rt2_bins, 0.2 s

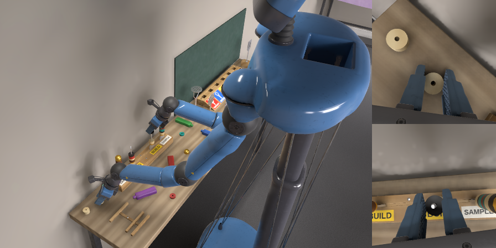R 574 -112 166, 50 -1 -86, -8 -100 -3, 26. L 650 275 20, 47 18 -87, 36 -93 0, 28. Base. Camera -54 1046 1296, 27 -72 -64, -93 -38 3

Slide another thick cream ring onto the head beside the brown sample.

0 128 129 109 122 129 128 255 128 128 128 128 128 128 255 128 128 128
